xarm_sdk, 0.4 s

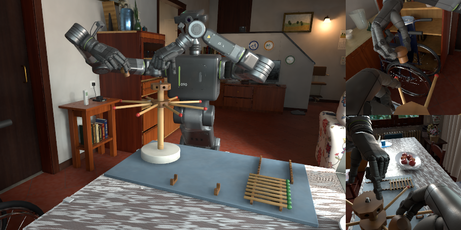R 489 -202 409, -51 40 -76, 53 84 8, 29, tips 15 25 125, 24 70 125, 6 69 125, -10 43 56, -22 42 51. L 423 -61 398, -32 -28 -91, -63 78 -3, 72, tips 15 12 123, 15 -105 124, 7 -44 74, -10 -41 66, -22 -40 59. Base. Camera 1423 279 476, -93 -27 -24, -28 96 1
right.set_servo_cartesian([489.4, -201.7, 409.4, 173.8, -39.9, 152.0])
right.set_gripper_position(261)
right.move_thumb(15.4, 25.0, 124.5)
right.move_index(24.0, 69.6, 125.0)
right.move_middle(6.2, 69.4, 125.3)
right.move_ring(-9.7, 43.5, 55.5)
right.move_little(-21.9, 41.5, 50.9)
left.set_servo_cartesian([423.3, -61.5, 398.4, -178.3, -25.0, -141.9])
left.set_gripper_position(634)
left.move_thumb(15.3, 12.0, 122.9)
left.move_index(15.4, -105.4, 123.8)
left.move_middle(6.6, -43.6, 74.4)
left.move_ring(-10.1, -40.6, 66.3)
left.move_little(-21.6, -39.6, 59.1)
base.move(0.0, 0.0, 0.0)

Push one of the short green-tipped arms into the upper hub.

right.set_servo_cartesian([489.6, -202.0, 409.3, 173.8, -39.8, 151.9])
right.set_gripper_position(132)
right.move_thumb(16.4, 37.0, 121.7)
right.move_index(22.6, 64.4, 123.8)
right.move_middle(6.1, 63.5, 123.3)
right.move_ring(-9.8, 42.8, 55.8)
right.move_little(-21.5, 41.5, 50.9)
left.set_servo_cartesian([434.4, -7.2, 403.8, -172.0, -23.3, -144.2])
left.set_gripper_position(410)
left.move_thumb(15.4, -7.3, 118.8)
left.move_index(15.4, -89.3, 122.6)
left.move_middle(6.6, -43.6, 74.2)
left.move_ring(-10.2, -40.7, 65.9)
left.move_little(-21.3, -39.5, 58.4)
base.move(0.0, -0.1, 0.0)
